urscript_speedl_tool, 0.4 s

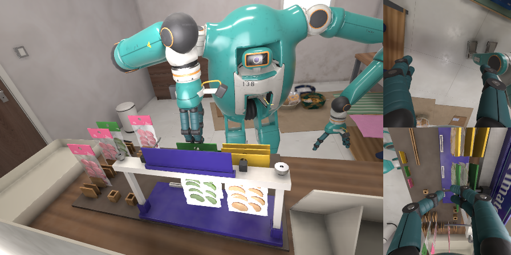R -33 270 408, -1 100 0, -27 0 -96, 12, tips 0 -15 145, 12 14 146, -12 14 147. L 590 709 785, 0 100 0, -100 0 2, 126, tips 0 75 145, 12 -74 147, -12 -74 147. Base. Camera 1298, -9 52 85, 98 18 0

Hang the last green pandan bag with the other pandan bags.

speedl(in_tool([0.000, 0.030, 0.000, 0.00, 0.00, 0.00]), a=5) # right
rq_move(232) # right
set_thumb([0.000, 0.000, 0.000]) # right
set_index([0.000, 0.000, 0.000]) # right
set_middle([0.000, 0.000, 0.000]) # right
speedl(in_tool([0.000, 0.000, 0.000, 0.00, 0.00, 0.00]), a=5) # left
rq_move(0) # left
set_thumb([0.000, 0.000, 0.000]) # left
set_index([0.000, 0.000, 0.000]) # left
set_middle([0.000, 0.000, 0.000]) # left
set_base([0.000, 0.000, 0.000])
